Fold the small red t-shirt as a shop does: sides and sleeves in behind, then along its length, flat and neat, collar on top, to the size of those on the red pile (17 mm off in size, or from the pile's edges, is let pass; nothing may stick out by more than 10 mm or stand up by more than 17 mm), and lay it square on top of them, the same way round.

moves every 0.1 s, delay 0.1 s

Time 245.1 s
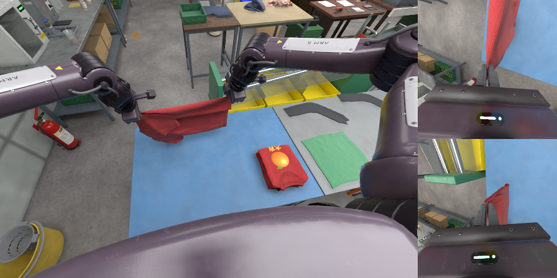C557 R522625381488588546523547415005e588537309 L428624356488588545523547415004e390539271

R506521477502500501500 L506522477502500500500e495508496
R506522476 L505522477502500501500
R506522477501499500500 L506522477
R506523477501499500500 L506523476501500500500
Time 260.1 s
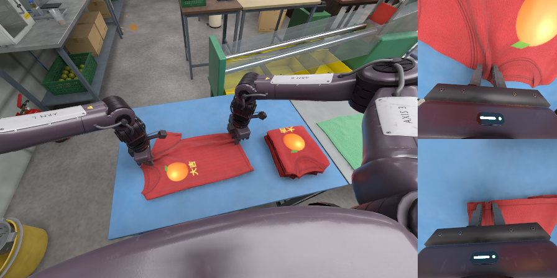C557 R529653346500600501528501404022e587552311 L438653320500600501527501404022e390552273

R502502496
R502502495500500500496 L500504495500500500497
hold
R501502496499500500492 L501504495500500500492
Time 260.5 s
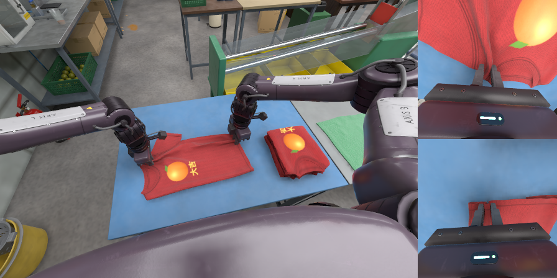C557 R530653345500600501528501404015e588552311 L439653319500600501527501404015e390552273

R501503495499500500492 L501504494499500501492
R501503496500500500495 L500504495
R502502496 L500504495
R502502496 L500504495
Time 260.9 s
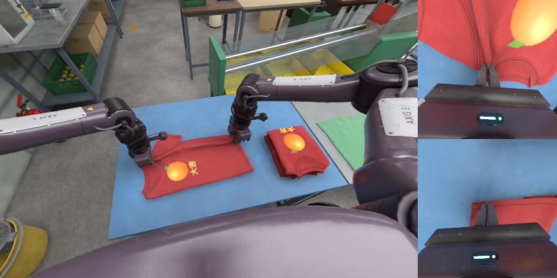C557 R530653344499600501528501404003e589552310 L439653318500600501527501404005e390552273

R502503496 L500504495
R502503496 L500504495
R502502496
R501502496 L500503496
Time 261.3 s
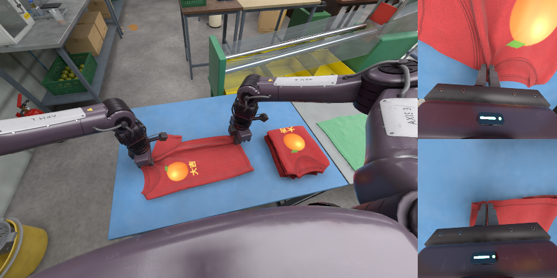C557 R530653343499600501528501404003e589552310 L439653318500600501527501404005e390552272

hold
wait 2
R501501496 L500502496
R502499495 L500500494
R502496494 L501498493500500500495
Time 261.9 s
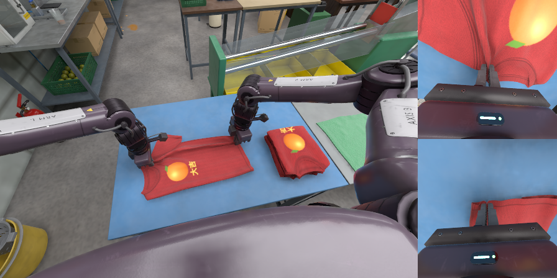C557 R530653342499600500528501404003e590552310 L439652317500600500527501404005e389552272

R502494494 L501495493
R502492493 L501492493
R503490492 L501490492
R503489491 L502489490
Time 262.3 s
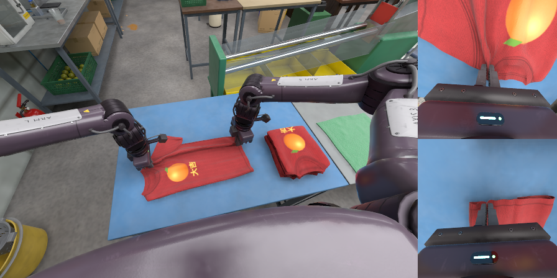C557 R531650340499600500528500404003e592550308 L440650314500600501527501404004e388551270

R503488491 L502488490
R504487490499500499500 L501487490499500499500
R504486489497500499500e502491499 L502486488498500499500
R504485488496500499500e499486500 L502486487497500499500
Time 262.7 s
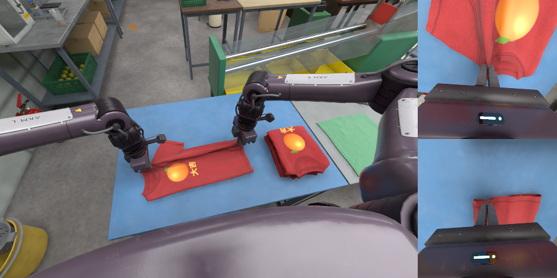C557 R533645336500600499528499404003e595548306 L440645310500600500527499404004e386548268

R504485487495500498500e498485501 L503485487495500499500e503486502
R504485486494500498500e495484501 L504485487494500499500e504481504
R504484486493500498500e494483502 L504484486493500498500e505481502
R504483486491500498500e492482503 L503483485491500497500e505482501
